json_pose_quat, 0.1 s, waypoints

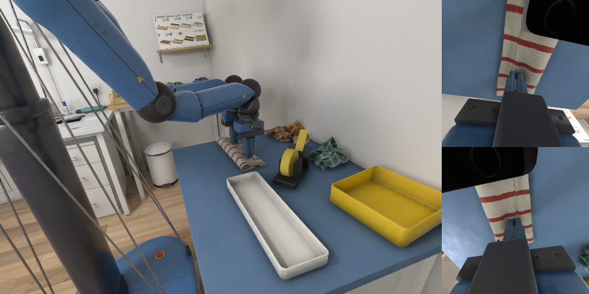R 513 -3 26, -6 -1 -100, 99 12 -6, 3. L 501 128 26, -7 -1 -100, -99 -11 7, 4. Base. Camera 275 -688 397, 18 89 -42, 97 -24 -10
{"right": {"position": [0.513, -0.003, 0.026], "rotation": [0.021, -0.663, -0.748, 0.025], "gripper": 0.003}, "left": {"position": [0.501, 0.128, 0.026], "rotation": [0.025, 0.746, -0.665, -0.022], "gripper": 0.004}, "base": [0.000, 0.000, 0.000]}

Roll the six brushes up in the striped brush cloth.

{"right": {"position": [0.514, -0.004, 0.023], "rotation": [0.052, -0.662, -0.746, 0.060], "gripper": 0.008}, "left": {"position": [0.505, 0.129, 0.022], "rotation": [0.060, 0.744, -0.663, -0.053], "gripper": 0.007}, "base": [0.000, 0.001, 0.000]}
